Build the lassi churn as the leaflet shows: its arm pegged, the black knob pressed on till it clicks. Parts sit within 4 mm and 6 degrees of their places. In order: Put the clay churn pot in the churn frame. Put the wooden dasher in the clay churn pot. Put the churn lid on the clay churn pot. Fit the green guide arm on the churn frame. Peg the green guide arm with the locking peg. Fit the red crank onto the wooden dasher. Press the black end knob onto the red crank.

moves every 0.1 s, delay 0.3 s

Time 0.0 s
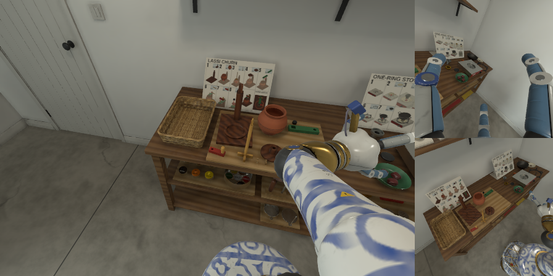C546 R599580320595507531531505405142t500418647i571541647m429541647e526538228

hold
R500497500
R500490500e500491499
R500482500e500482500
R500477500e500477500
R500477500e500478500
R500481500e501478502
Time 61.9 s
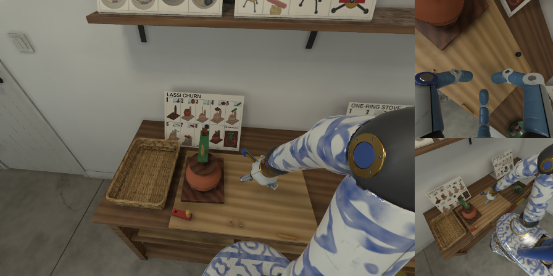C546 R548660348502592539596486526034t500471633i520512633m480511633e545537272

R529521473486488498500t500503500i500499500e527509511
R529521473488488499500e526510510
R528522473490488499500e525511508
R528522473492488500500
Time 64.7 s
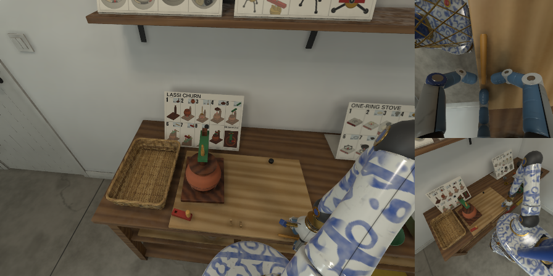C546 R587705307500600500566500575028t500478633i519511633m481511632e581561296

Rt500505500i496497500m508495500
Rt500504500i495497500m504497500
Rt500504500i495497500m504498500
Ri495497500m502499500
Rt500501498i497499498m503498498
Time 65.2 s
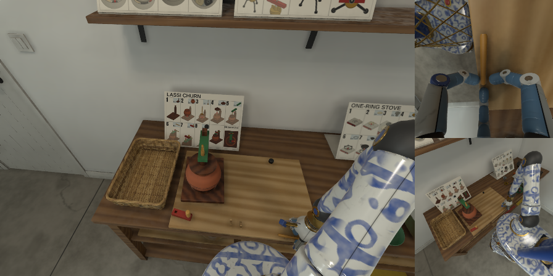C546 R587705307500600500565500576018t500484633i516509633m486508633e581561296

Rt500505496i492495494m509495494
Rt500508494i488493490m512493491
Ri490493492
Rt500505497i493495495m506496496
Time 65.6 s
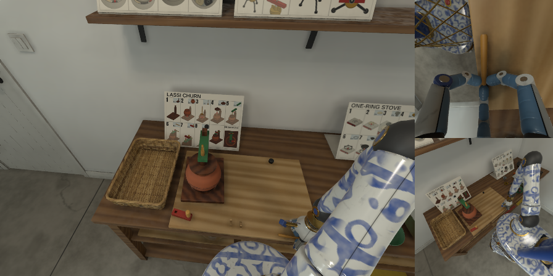C546 R587705307500600500565500576010t500487633i512507633m489506633e581561296

Rt500503499i496496497m503498498
Rt500502499i497497498
Rm502498499
Ri498497498
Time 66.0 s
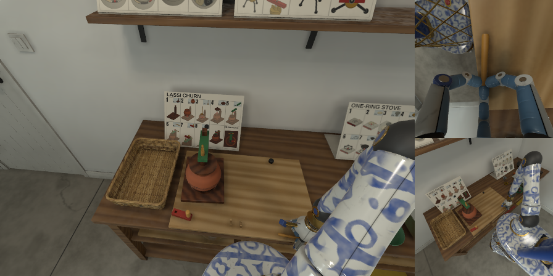C546 R587705307500600500565500576005t500488631i509506631m493504630e581561296

Rt500502499m501499499
Ri499497499
Rt500501499
Ri499497499m501499499
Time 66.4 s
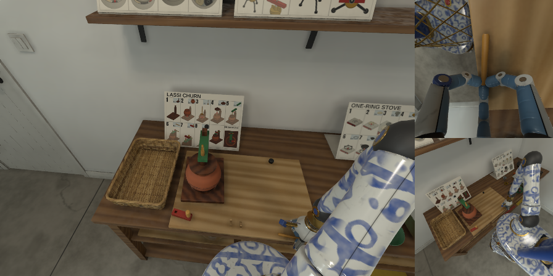C546 R587705307500600500565500576006t500487632i510506632m493504631e581561296

hold
R500498501t500502499
R498492504t500504498i498497498m502498498
R494485508
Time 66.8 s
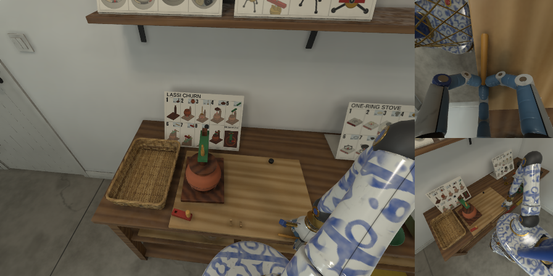C546 R587705307500600500565500576006t500487632i510506632m492504631e581561296

R486479517t500504499
R479475527t500503499
R473473536500499501500
R470474539500498501500t500503498i497496498m502498499e489490495
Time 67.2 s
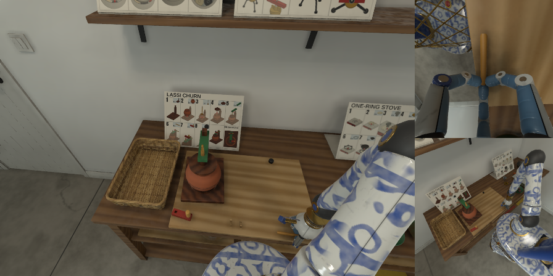C546 R585701310500600500565500576006t500487632i510506632m493504630e580559294

R469475541500497500500e488493499
R469476542500497500500e487496503
R469476543500497501500m501499499e487497506
R470475542501497501500t500502499i498497498e488499508
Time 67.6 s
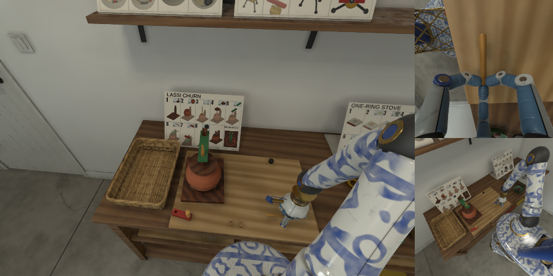C546 R574690325500600500564500577006t500487632i511506632m493503630e574553291

R470475542501497501500m500499500e489500509
R471475542500497500500t500501499m500499500e490503511
R471475542500497500500i499498499m500500501
R471474542500497500500
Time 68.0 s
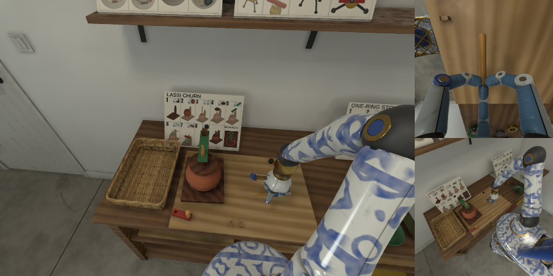C546 R561679343500600500561500579006t500487632i511505632m493503630e569552293

R471474542t500502499m500500499
R472474542501497500500
R471474542501497500500
R471474541500497500500m501499500
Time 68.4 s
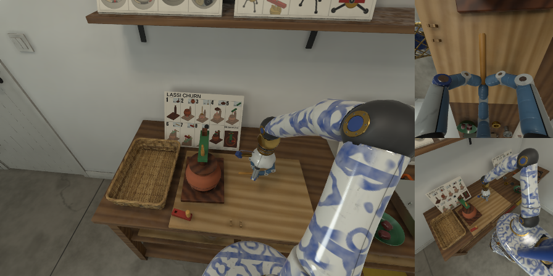C546 R549668360500600499557501582007t500487632i511505633m492503631e564553298

R469475541500498500500t500503498i497497497m502499499
R469477540501498500500
R469480537501498500500t500504498m502499499
R472483533i497497498
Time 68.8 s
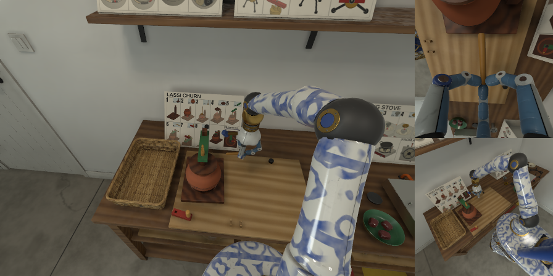C546 R537657378500600499554501584007t500487632i511505633m492503630e558558307

R478488525
R485493516t500502499m501499500
R492496508
Rt500501499i498498498m499500500
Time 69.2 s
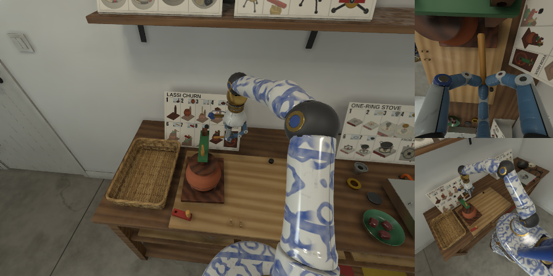C546 R526650391500600499553501585006t500487632i511505632m493503630e550567317

Ri498498499
R501500500t500501500i498499499m499501501
hold
R498500500500503500500t500502499i498498498m501500500
